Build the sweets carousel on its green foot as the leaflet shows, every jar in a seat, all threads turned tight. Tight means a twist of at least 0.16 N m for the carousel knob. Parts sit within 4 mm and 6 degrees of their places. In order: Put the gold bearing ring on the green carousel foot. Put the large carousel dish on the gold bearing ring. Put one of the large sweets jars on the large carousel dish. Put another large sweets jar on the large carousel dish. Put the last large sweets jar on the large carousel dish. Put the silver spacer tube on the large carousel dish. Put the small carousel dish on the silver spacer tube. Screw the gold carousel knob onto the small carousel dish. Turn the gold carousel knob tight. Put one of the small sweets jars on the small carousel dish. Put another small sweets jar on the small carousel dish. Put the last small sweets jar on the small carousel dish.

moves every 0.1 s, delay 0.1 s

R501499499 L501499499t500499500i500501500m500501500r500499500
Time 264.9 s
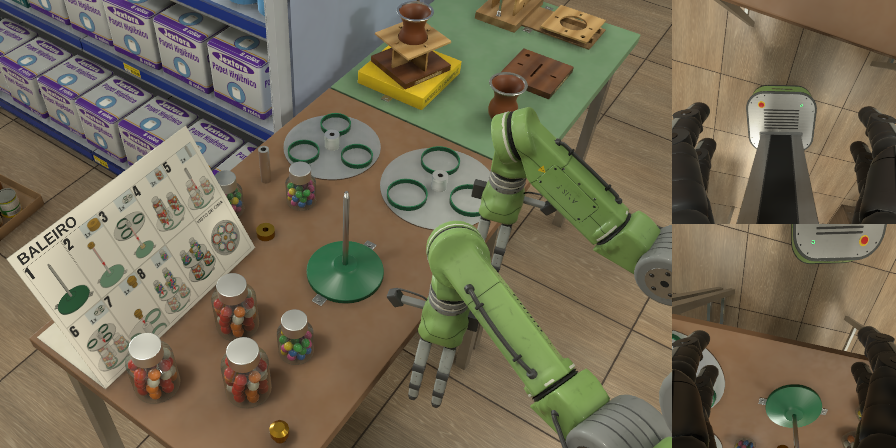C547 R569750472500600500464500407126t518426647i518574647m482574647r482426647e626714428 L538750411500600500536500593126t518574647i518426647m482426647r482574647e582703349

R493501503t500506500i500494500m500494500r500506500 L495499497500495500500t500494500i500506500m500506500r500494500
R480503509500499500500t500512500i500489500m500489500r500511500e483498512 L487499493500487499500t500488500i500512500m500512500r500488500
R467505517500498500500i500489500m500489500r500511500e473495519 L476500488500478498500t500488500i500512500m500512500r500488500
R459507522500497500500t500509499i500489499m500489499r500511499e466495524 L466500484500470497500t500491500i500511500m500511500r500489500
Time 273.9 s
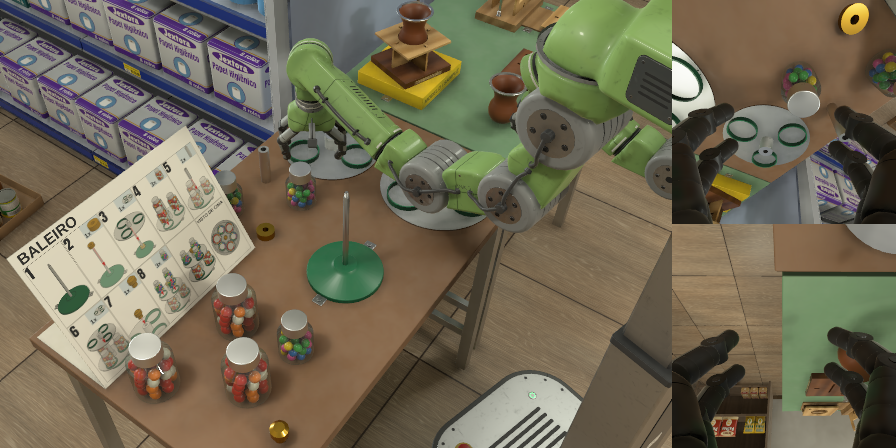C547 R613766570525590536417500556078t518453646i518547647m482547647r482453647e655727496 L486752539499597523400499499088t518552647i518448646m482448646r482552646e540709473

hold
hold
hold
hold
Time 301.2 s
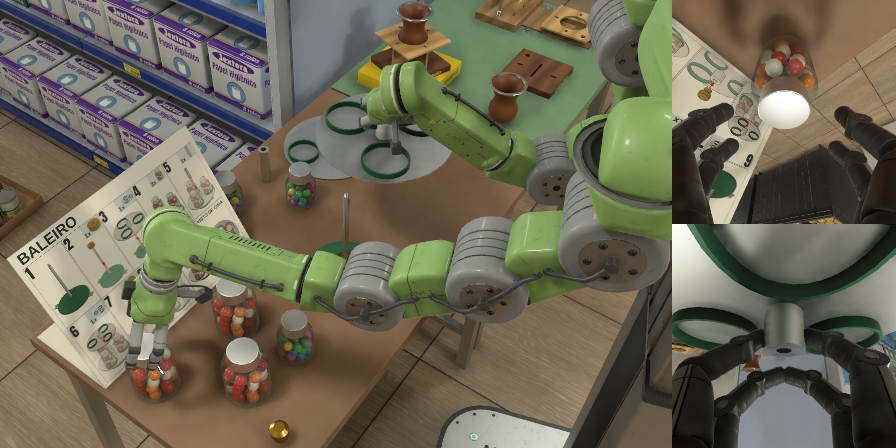C547 R520722529491574567401500487026t519479646i518522646m482505640r482495641e592716483 L416759426466594495516500401089t518552647i518448647m482448647r482552646e512700407

R488485482500482500500
R488490479500482501500
R487494476500482501500
R487498472500481500500
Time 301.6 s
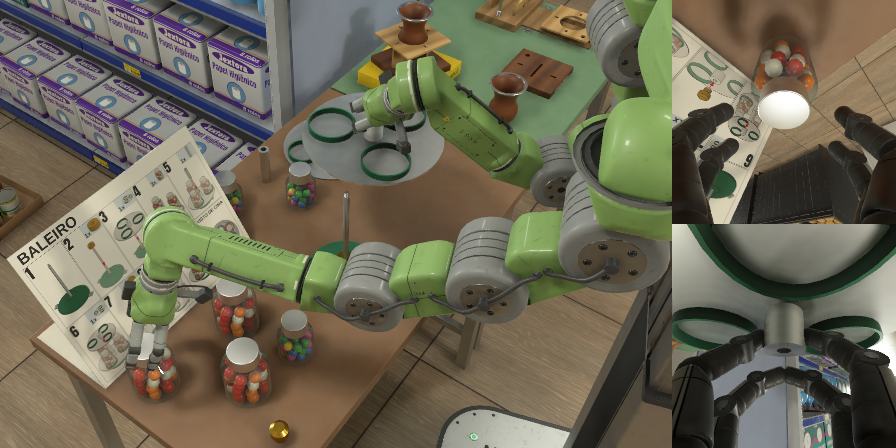C547 R514717520474574562408500461026t519479646i518522646m482505640r482495641e593716482 L416759426466594495516500401089t518552647i518448647m482448647r482552646e512700407

R486501469500481500500
R486506467500481500500
R486509465499481500500
R487511466499482500500
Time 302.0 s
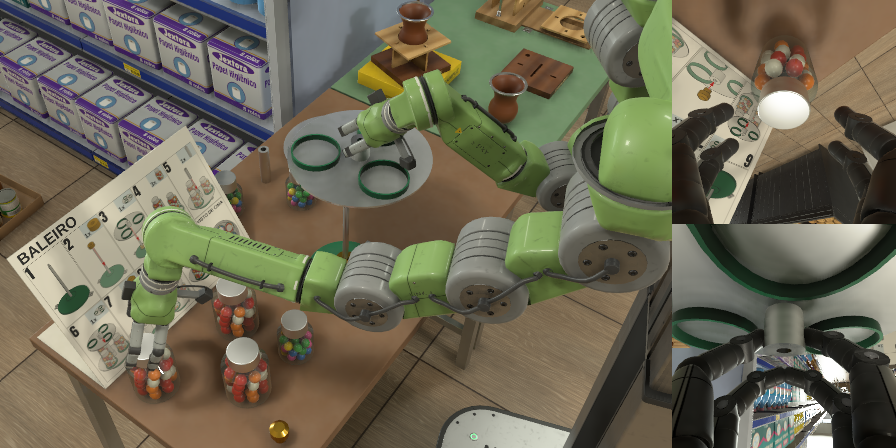C547 R506719507458574553422500437026t519479646i518522646m482505640r482495641e595718481 L416759426466594495516500401089t518552647i518448647m482448647r482552646e512700407

R489510471499482500500
R492508477499482500500
R496505485499484501500
R499503492499488501500
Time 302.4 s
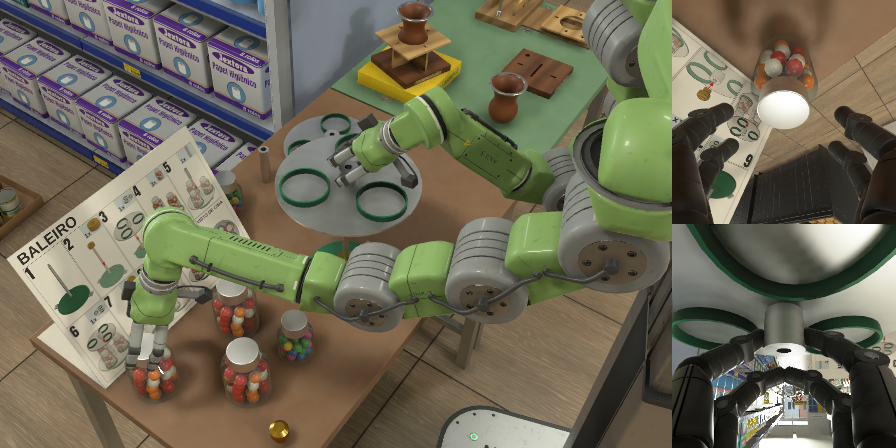C547 R501724495446574539441500419026t519479646i518522646m482505640r482495641e597721481 L416759426466594495516500401089t518552647i518448647m482448647r482552646e512700407

R501500497499491500500
R502498499500494500500
hold
hold
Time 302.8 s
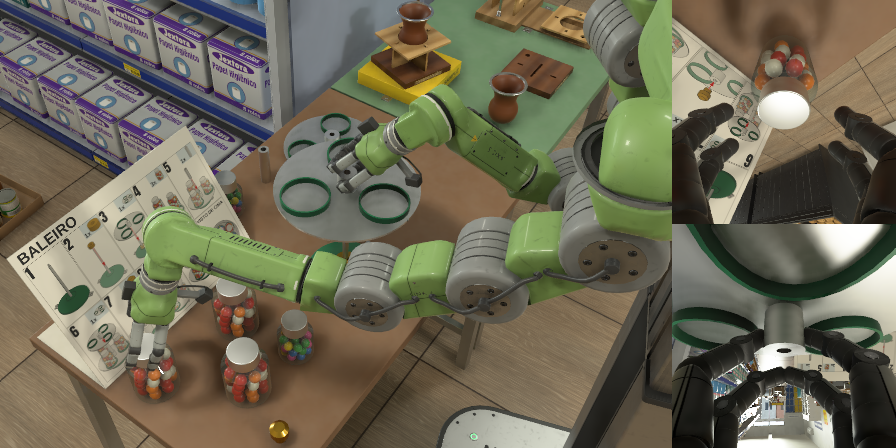C547 R500725494441574533451500413026t519479646i518522646m482505640r482495641e600722481 L416759426466594495516500401089t518552647i518448647m482448647r482552646e512700407

hold
hold
hold
L502498499
hold
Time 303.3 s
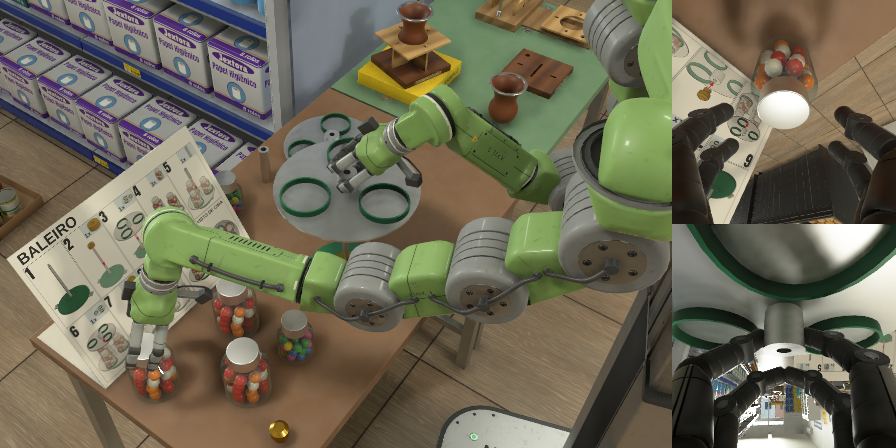C547 R500725494441574533451500413026t519479646i518522646m482505640r482495641e600722481 L416759426466594495516500401089t518552647i518448647m482448647r482552646e512700407

L502498499
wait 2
R501501499
R501505499
R502508499
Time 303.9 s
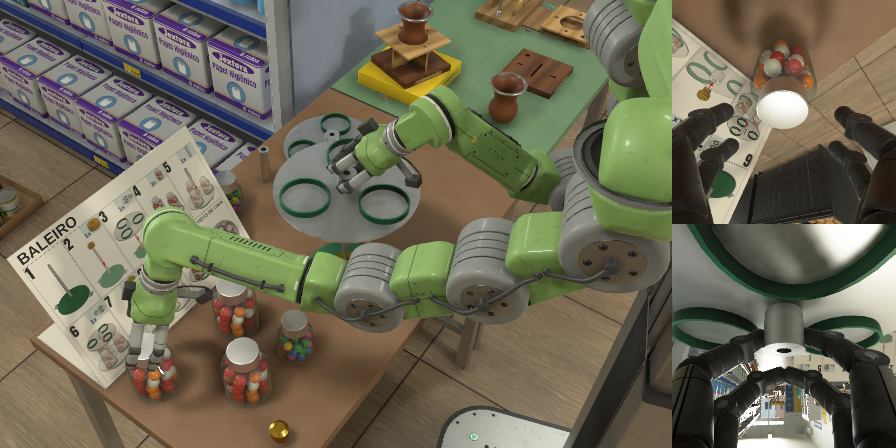C547 R500726494441574533451500413026t519479646i518522646m482505640r482495641e601722481 L416758426466594495516500401089t518552647i518448647m482448647r482552646e512701407

R502510500
R502512500
R502514499
R502522499
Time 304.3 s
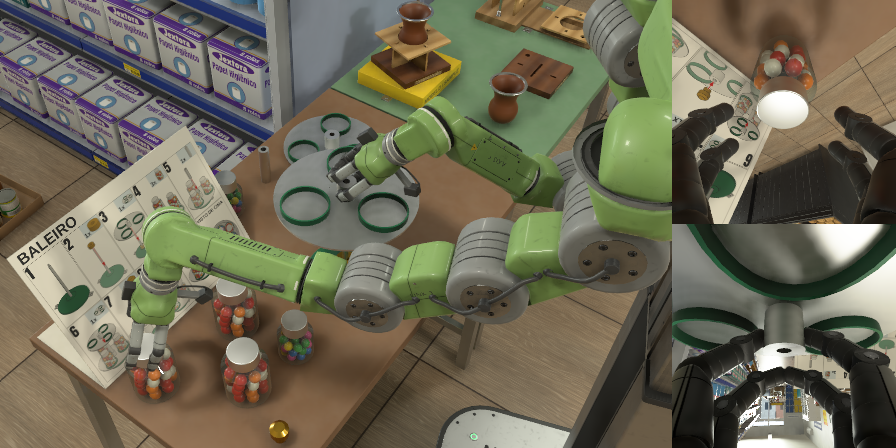C547 R500731494441574533451500413026t519479646i518522646m482505640r482495641e603724482 L416758426466594495516500401089t518552647i518448647m482448647r482552646e512701407

R502532499
R502541500
R502546500
R503548499
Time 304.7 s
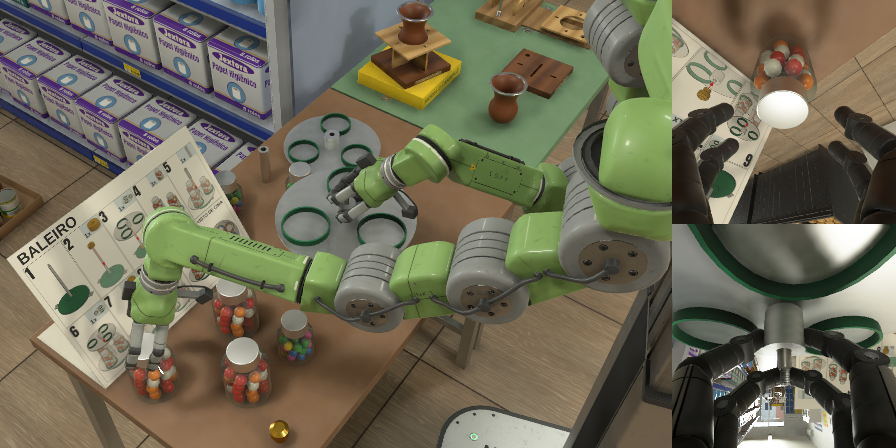C547 R500744494442574533451500413026t519479646i518522646m482505640r482495641e608727482 L416758426466594495516500401089t518552647i518448647m482448647r482552646e512701407

R503548499
R502545499499499500500
R502541500t500531485i501455474r500525484
R502529500
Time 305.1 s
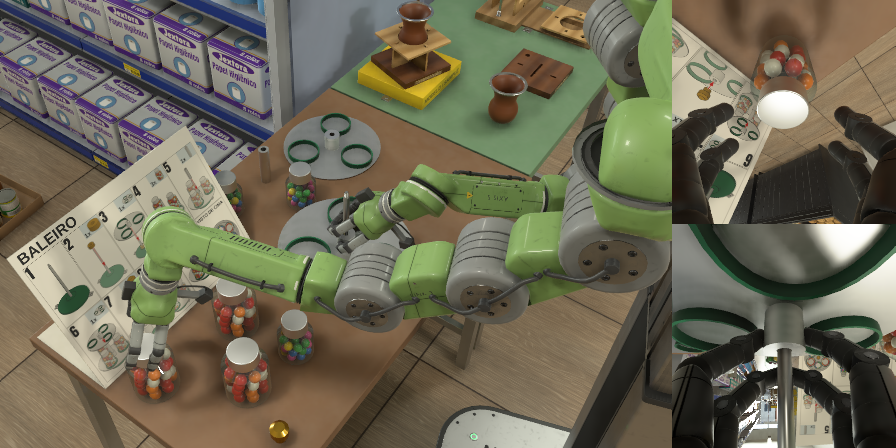C547 R500768494442574532451499413026t519479646i518522646m482505640r482495641e613729483 L416758426466594495516500401089t518552647i518448647m482448647r482552646e512701407

R502518499500500500500
R502507499i501455473
R502501499
hold
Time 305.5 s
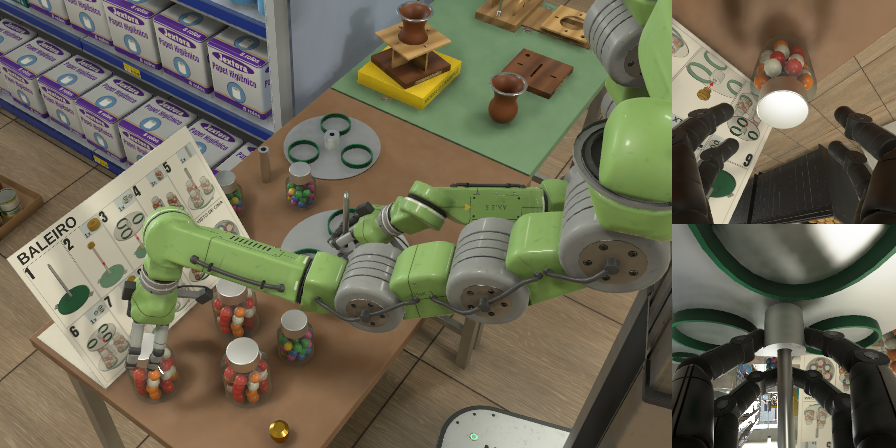C547 R500774493441574532451500413026t519480646i518522646m482505640r482495641e614730483 L416758426466594495516500401089t518552647i518448647m482448647r482552646e512701407

hold
R501498500
hold
Ri501455473
Ri501455473
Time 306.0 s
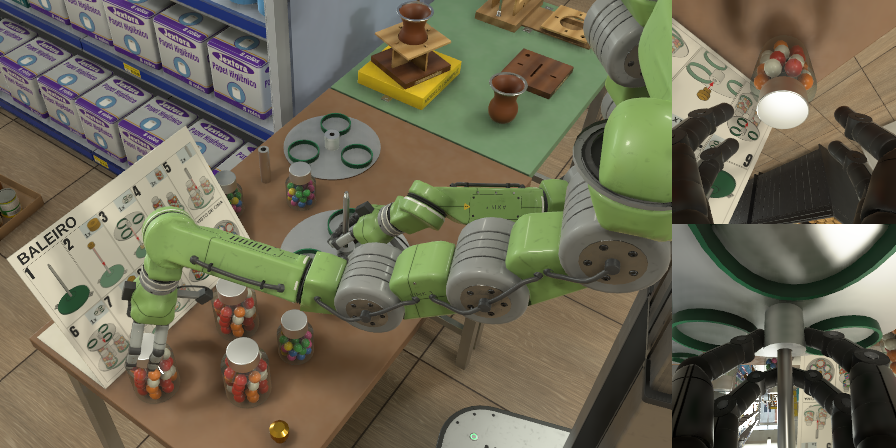C547 R500774494442575532451500413026t519480646i518522646m482505640r482495641e614730483 L416758426466594495516500401089t518552647i518448647m482448647r482552646e512700407

Ri501455473
Ri501455473
Rr500524484
Rm500476484
Rt500529486i500456475m500478485r500522485 Lt500498500i500501500r500499500
R502500500t500515495i500477491m500490494r500510494 L502504500t500493500i500506500m500506500r500493500
R502502500501500501500t500499500i500499500m500503500r500497500 L502512500t500487500i500512500m500511500r500488500
R502502499501500502500i500501500m500504500r500495500 L502518500i500512500m500512500r500487500
Rt500498500i500501500m500505500r500495500 L502519500i500512500m500512500r500488500
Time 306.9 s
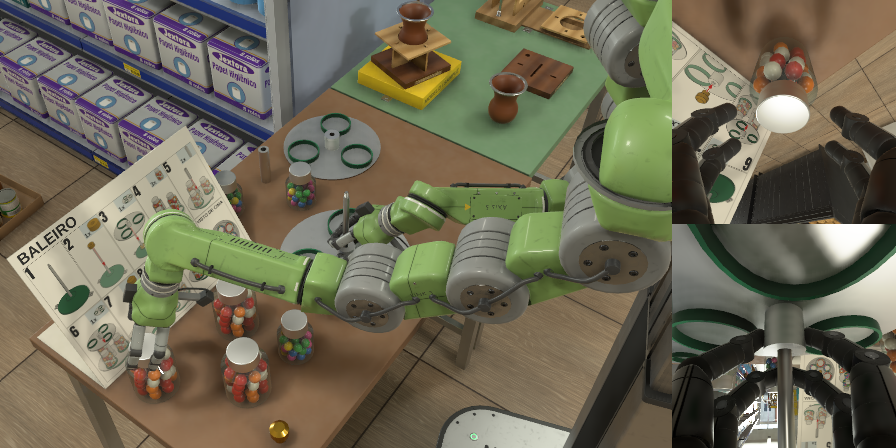C547 R500774493441574533451500413028t519479646i518523646m482506641r482494641e614730483 L416761426466594495516500401077t518546647i518452646m482453647r482547646e512701407

R502502500500500501500t500499500i500502500m500504501r500496501 L501514501500500500500t500497500i500512500m500512500r500488500
R501501500501500501500t500498500i500503500m500504501r500496501 L501507500t500497500i500512500m500512500r500488500
R501500500501500502500t500490500i500509500m500517504r500483504 L501502500t500491500i500512500m500512500r500488500
R502499500501500502500t500485501i500514500m500524505r500476505 Lt500488500i500512500m500512500r500488500
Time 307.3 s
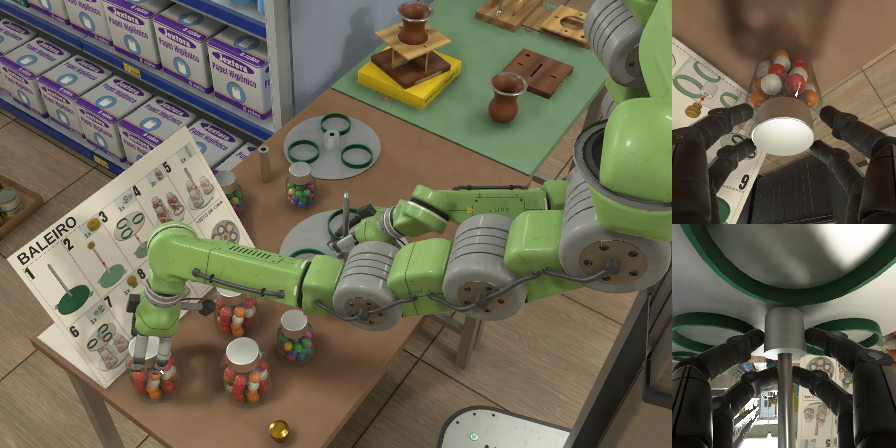C547 R501775493440572533451500413033t519476646i518525647m482511641r482489641e615730483 L416767426466594495516500401056t518538647i518467647m482467647r482532646e512700407

R507493497t500482501i500517500m500528505r500472505 Lt500488500i500499500r500496500
R513484493t500482500i500518500m500525502r500474502 Lt500487500m500499500r500501500
R519477489t500483500i500517500m500521501r500479501 Lt500496498i500509497m500509497r500491497
R524474487t500490500i500510500m500514500r500486500 Lt500491496i500522494m500520493r500481494
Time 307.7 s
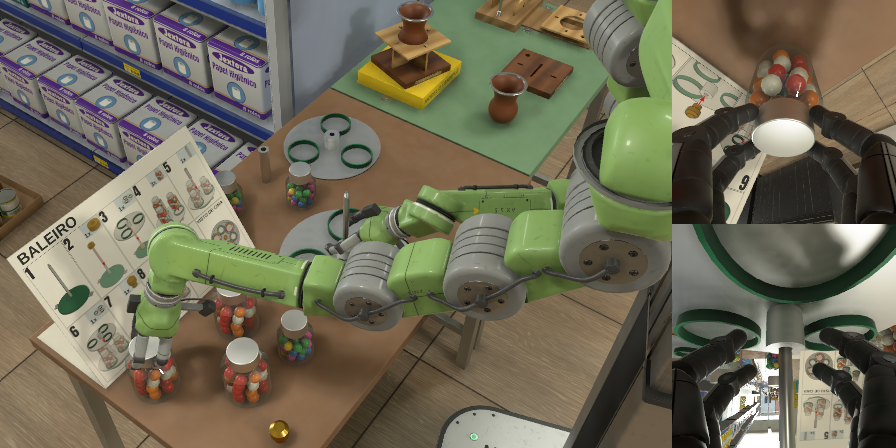C547 R503772492438571534451500413069t519457647i518542647m482539647r482462647e618729484 L417767426466594495516500401044t518529648i518469647m482471648r482528647e512700407

R517471492498499496500t500496500 L501494500t500486494i500532490m500531489r500474491
R504471499496498491500 L501484500t500486495i500526492m500526491r500478493
R492461506493498487500m500501500r500499500 L502477501500504500500t500484495i500526492m500526491r500475492
R485447511492498484500 L506477503500509500500t500483494i500526491m500526490r500473490
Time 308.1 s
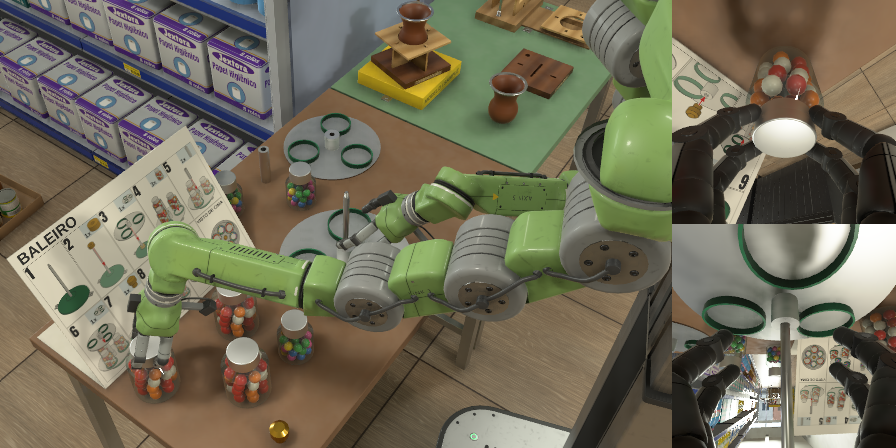C547 R509761489442575531453500412088t519448647i518552647m482552647r482448647e620728485 L417766426467594495516500401040t519529646i518473646m482474647r482527646e512701407

R483439517492496482500 L514471508500512499500
R483437523491495482500 L523460513500514498500t500483495
R486448529491495482500 L530452517500515497500
R489464533492494483500 L536452520500514497500
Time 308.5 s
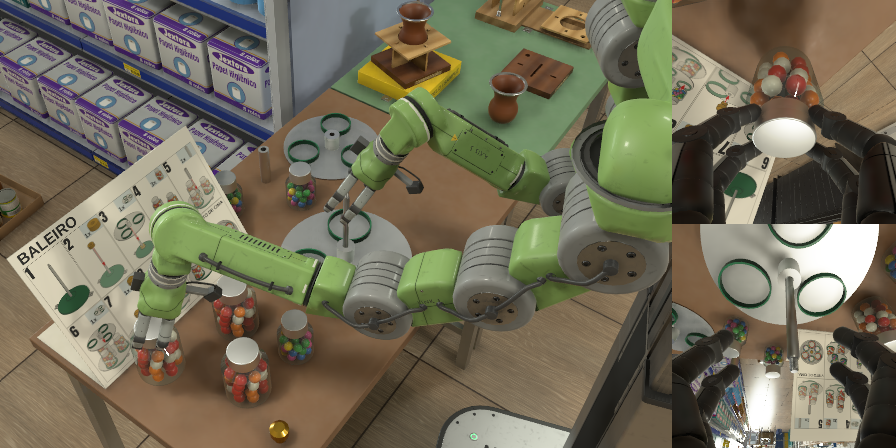C547 R503738495461590519458500409088t519448647i518552647m482552647r482448647e594721482 L422753429467595500499500400039t519528646i518473646m482474647r482527646e516704407

R491486538493494482500 L540453521500515497500
R492507543493493480500 L543457520499516497500
R493517539493494481500 L547463519499518498500
R494519529495495485500e471474518 L552472518500520500500e509501503
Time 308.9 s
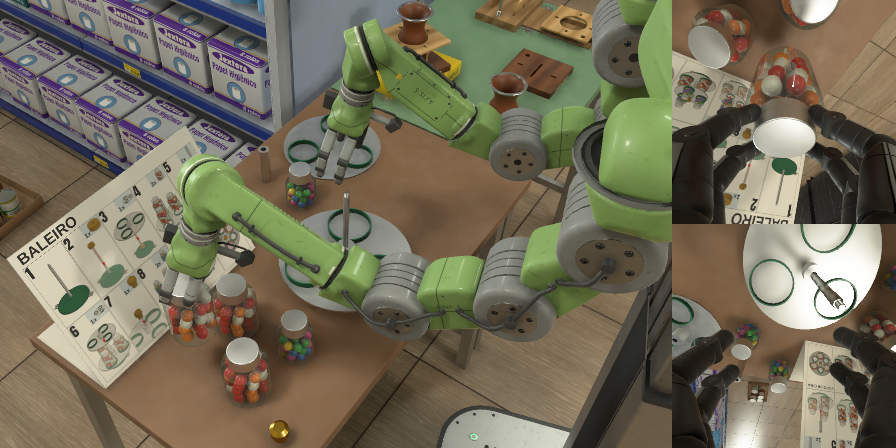C547 R499732511486599505466500406088t519448647i518552647m482552647r482448647e575705490 L438735437471595507477500403039t519528646i518473646m482474647r482527646e523706408

R496514516498497491500 L556484518501521500500
R500506506500499496500 L560493517501522502500
L561502517501522502500
L559508519502522501500
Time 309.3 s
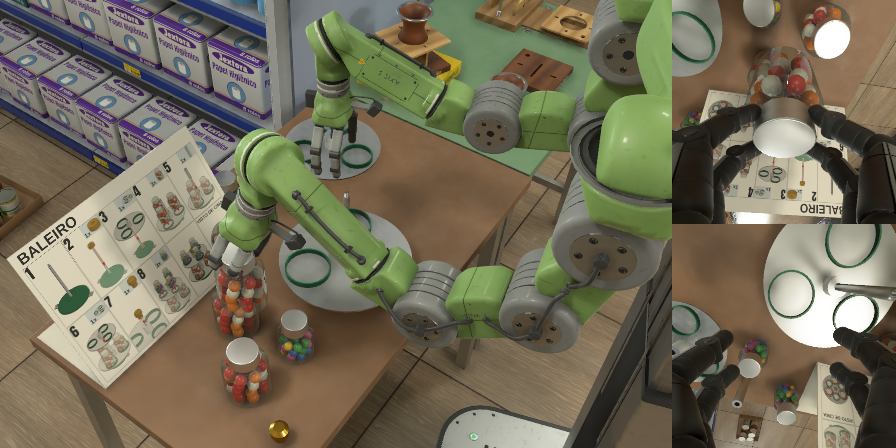C547 R497738519503600499471500404088t519448647i518552647m482552647r482448647e566697496 L461728445473595516449500414039t519528646i518473646m482474647r482527646e536712407

L557514522502520500500
Re498502500 L554518525501518500500e535513492
L551520529501516500500
L549520531501514500500
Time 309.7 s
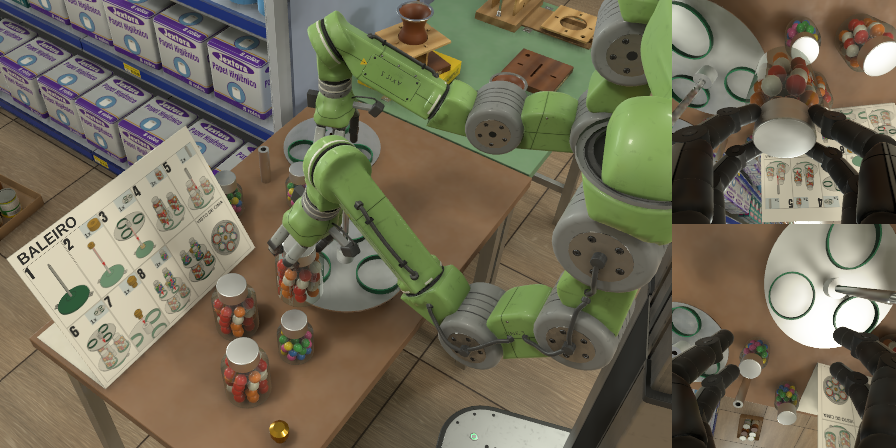C547 R498737519502600499471500404088t519448647i518552647m482552647r482448647e566697496 L485733454476594525426500432039t519528646i518473646m482474647r482527646e552720404

L549520532500513499500
L548520533500512499500
L545519533500513499500
L540517531500514499500
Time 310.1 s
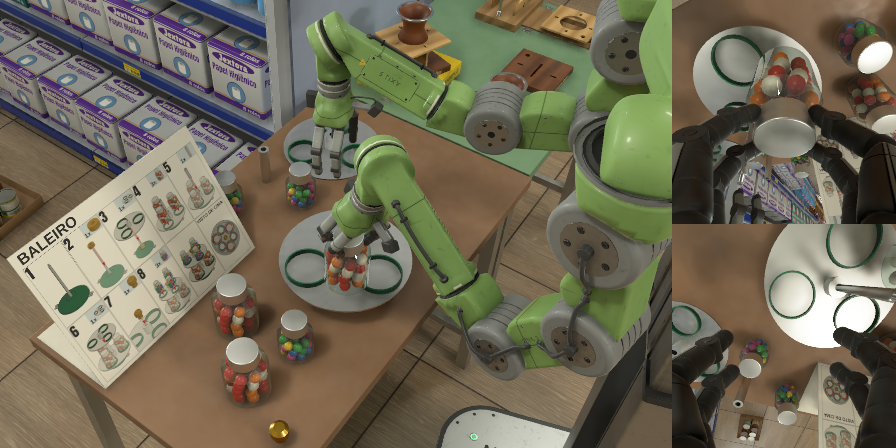C547 R498738519502600500471500404088t519448647i518552647m482552647r482448647e566698496 L506742468482594529415500448039t519528646i518473646m482474647r482527646e562724402

L530513524500513500500
L518507514501511500500
L508502506501508499500t499483495i501526491m501526490r501473491
Li501526491m501526490r501473491
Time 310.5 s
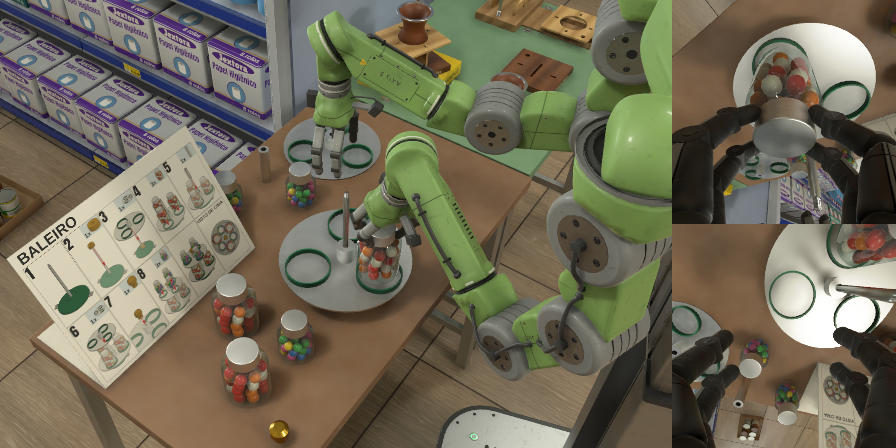C547 R498738519502600499471500404088t519448647i518552647m482552647r482448647e566698496 L519749479487594531407500464039t519528646i518473646m482474647r482527646e566726403

Li501526491m501526490r501473491
Li501526491m501526490r501473491
Li501526491m501526490r501473491
Li501526491m501526490r501473491
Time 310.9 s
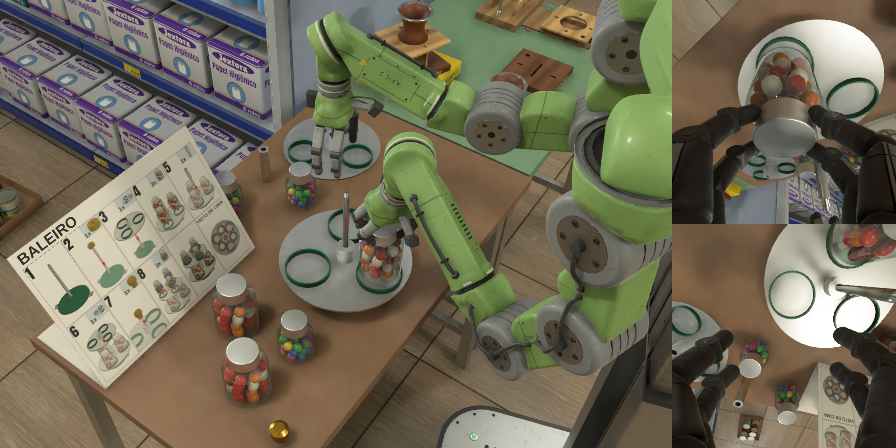C547 R498738519502600499471500404088t519448647i518552647m482552647r482448647e566698496 L519749479489594532405501467039t519528646i518473646m482474647r482527646e565726403

R501499499 Li501526491m501526490r501473491
R501499498 Li502526491m502526490r502473491
Li502526491m502526490r502473491
Li502526491m502526490r502473491
Li502526491m502526490r502473491
Li502526491m502526490r502473491
L501499499i502526491m502526490r502473491
L501502499i502526491m502526490r502473491
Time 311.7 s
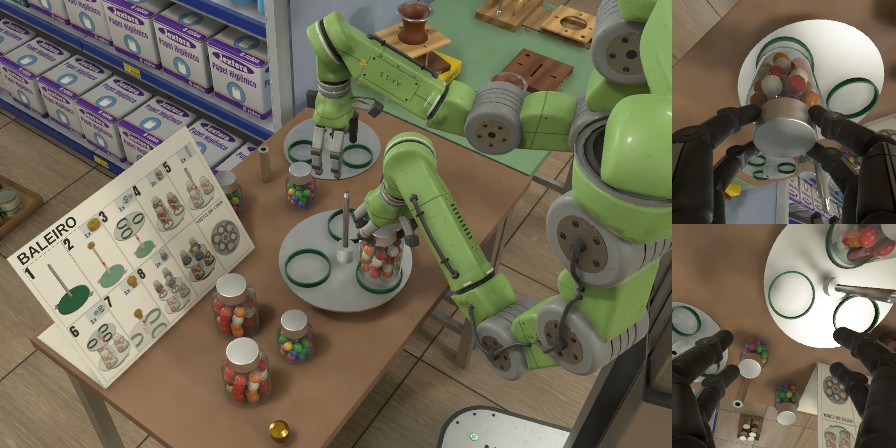C547 R498738519502600499471500404088t519448647i518552647m482552647r482448647e566698496 L519749479489594532405501467039t519528646i518473646m482474647r482527646e565726403

L501505499i502526491m502526490r502473491
L501507499i502526491m502526490r502473491
L501508499i502526491m502526490r502473491
L501509498i502526491m502526490r502473491
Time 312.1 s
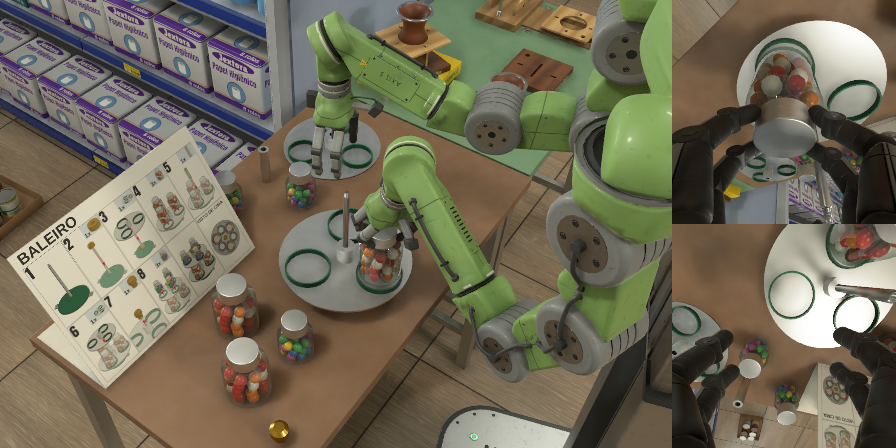C547 R498738519502600499471500404088t519448647i518552647m482552647r482448647e566698496 L519752479490594532405501467039t519528646i518473646m482474647r482527646e566726402

L501508498i502526491m502526490r502473491
L501504499i502526491m502526490r502473491
Li502526491m502526491r502473491
Li502526491m502526491r502473491
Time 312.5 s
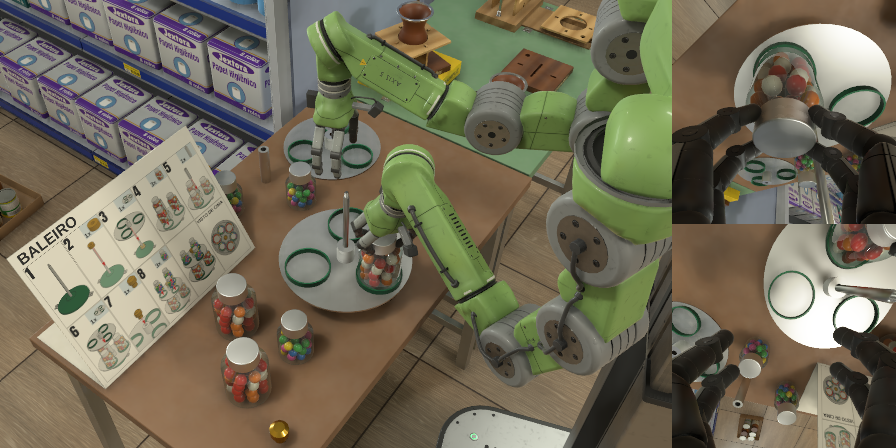C547 R498738519502600499471500404088t519448647i518552647m482552647r482448647e566698496 L519755479489594532405500467039t519528646i518473646m482474647r482527646e567727401

Li502526491m502526491r502473491
L501501499t499488497i502519495m502519494r502481494
L501500499500501500500t500497499i500506499m500506499r500494499
Lt500501500i500499500m500499500r500501500
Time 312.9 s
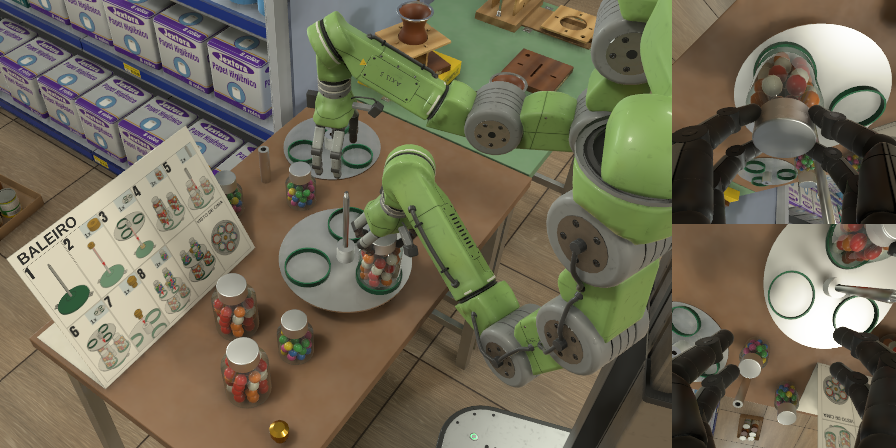C547 R498738519502600499471500404088t519448647i518552647m482552647r482448647e566698496 L519756479489594532405500467040t519528646i518472647m482474647r482527646e567727401

Lt500501500i500499500m500499500r500501500
Lt500502500i500499500m500499500r500502500
L500499499501499500500t500502500i500498500m500498500r500502500
R499499496 L501497499t500507500i500494499m500492499r500507500
R492501487500500501500e496497496 L501488499t500512500i500487499m500485499r500512500e500501500
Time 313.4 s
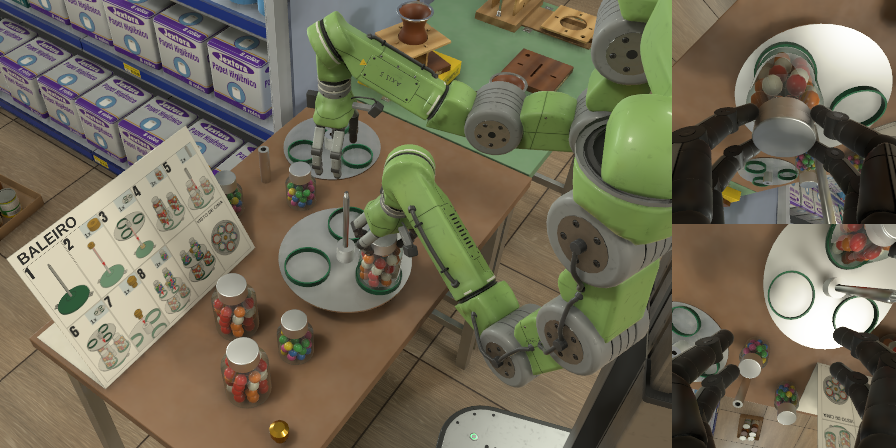C547 R498738519502600499471500404088t519448647i518552647m482552647r482448647e566698496 L519755479489594532405500468045t519531646i518469647m482471647r482530647e567727401

R483504476500501502500e492499492 L500479498t500516500i500484499m500482499r500516500e498500503
R473506464501501503500 L498475494499498500500t500517500i500483500m500482500r500518500
R466508455501501504500 L494478487498497499500t500510500m500489500
R463509450501501504500 L486484474498497499500r500507500
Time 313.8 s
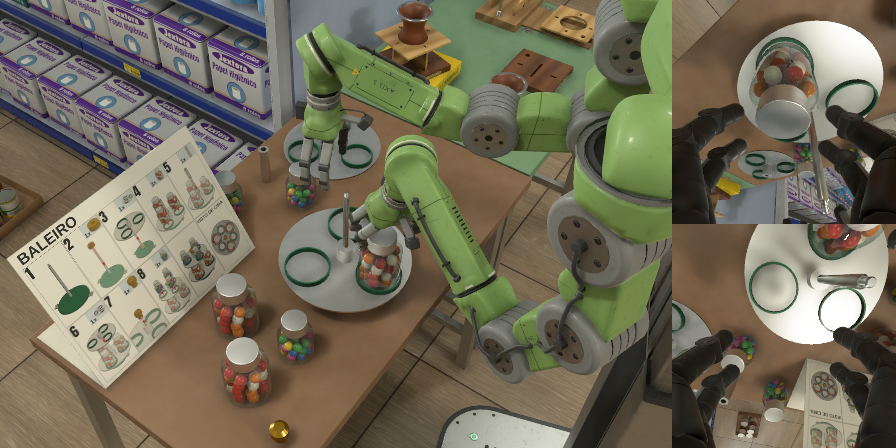C547 R490739510500600500470500405088t519448647i518552647m482552647r482448647e563698492 L519748478488594532406500466076t519547647i518454646m482454647r482545647e565726403

R462511448501500504500 L478492462498496499500
R462513448501500505500 L473500453498495499500
R463515449501500506500 L470506448498493500500
R464517451501501506500 L468511449498488500500
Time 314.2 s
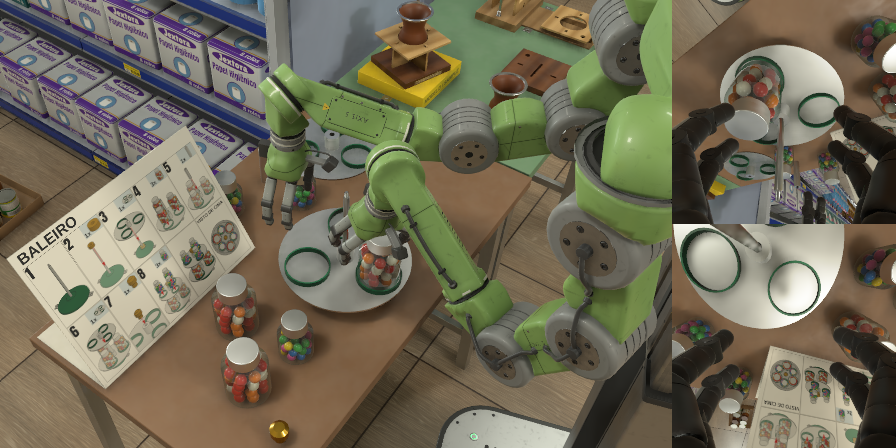C547 R474745489496600502469500405088t519448647i518552647m482552647r482448647e552699484 L510744464488595530408501461087t519551646i518448646m482448647r482552647e565725399

R465520452501501506500 L466514450498484500500
R466521455501502506500 L465517452498483500500
R469520459501503506500 L465519453498483500500
R477515469501503506500 L464520454498484499500
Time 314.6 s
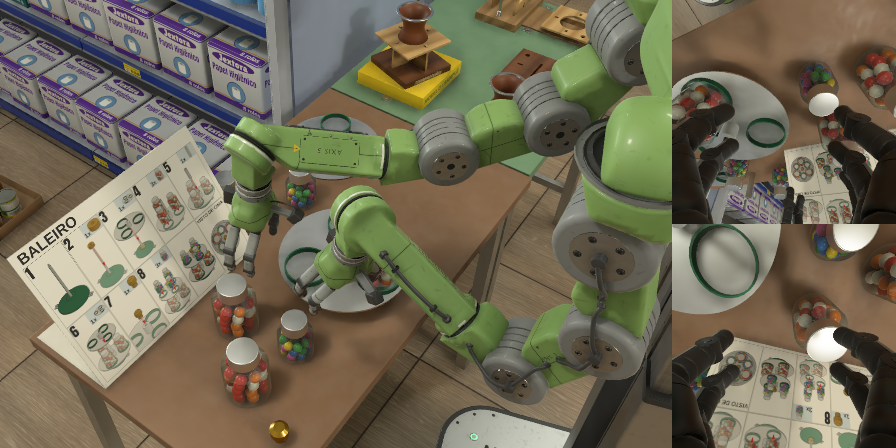C547 R458753469490599504467501405088t519448647i518552647m482552647r482448647e541696475 L495750443483595525418501443087t519551646i518448646m482448647r482552647e565726394

R486509480500502505500 L465520454497486498500
R494504491500501504500 L467519456496488498500
L471516461497491499500
L479513470498493499500
